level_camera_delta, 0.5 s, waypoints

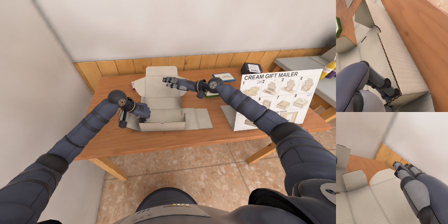R 37 463 502, -49 87 10, -69 -46 56, 28, tips 52 105 75, 26 143 97, 4 154 102, -18 145 97, -39 120 89. L -146 548 392, -24 95 21, -96 -20 -19, 0, tips 7 -37 123, 24 -47 125, 7 -49 124, -10 -43 56, -22 -42 51. Base. Head -7 51. Camera 1369, 0 77 63, 100 0 0

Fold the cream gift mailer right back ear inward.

R500570510490502520501t503499500i500500500m500500500r500500500l499502497 L495513502499501502500t514460478i492518490m497519487r500500500l501501501 B500500500 E502500
